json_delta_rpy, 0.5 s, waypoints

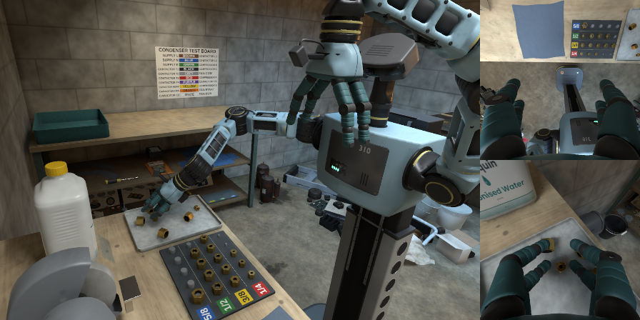R 627 -355 51, 62 -36 -70, -50 -87 0, 28, tips 19 -22 131, 19 22 131, -19 22 131, -19 -22 131. L 443 157 452, 0 0 -100, 0 -100 0, 112, tips 19 66 131, 19 -66 131, -19 -66 131, -19 66 131. Base. Camera 819 489 581, -49 -78 -38, -86 52 5

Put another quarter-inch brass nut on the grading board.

{"right": {"position": {"x": -0.8, "y": 0.5, "z": -16.9}, "rotation": {"roll": 0.0, "pitch": 0.1, "yaw": 0.5}, "grip": 0.11, "thumb": {"thumb_x": 0.0, "thumb_y": 8.4, "thumb_z": 0.0}, "index": {"index_x": 0.0, "index_y": -7.9, "index_z": 0.0}, "middle": {"middle_x": 0.0, "middle_y": -6.7, "middle_z": 0.0}, "ring": {"ring_x": 0.0, "ring_y": 8.4, "ring_z": 0.0}}, "left": {"position": {"x": 0.1, "y": -0.1, "z": -0.1}}, "base": {"forward": -0.1, "left": 0.0, "turn_left": 0.0}}
